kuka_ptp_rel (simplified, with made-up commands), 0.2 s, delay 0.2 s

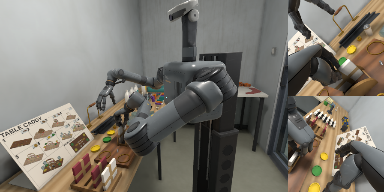R joints -14 66 25 130 90 -77 -18, 439 -347 235, 0 0 -100, 71 71 0, 96, tips 17 -12 122, 29 106 124, 6 107 125, -18 107 121. L joints 61 10 -85 110 17 -79 73, 370 -233 134, 11 -3 -99, -75 66 -10, 7, tips 17 -36 123, 25 -61 124, 6 -57 124, -14 -43 56. Torso joints 683. Base. Camera 419 607 545, -23 -94 -27, -97 25 -6

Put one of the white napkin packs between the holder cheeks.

L: PTP_REL {A1 -0.01, A2 -0.06, A3 -0.04, A4 -0.11, A5 0.05, A6 0.02, A7 -0.01}
L: GRIP(0.0)
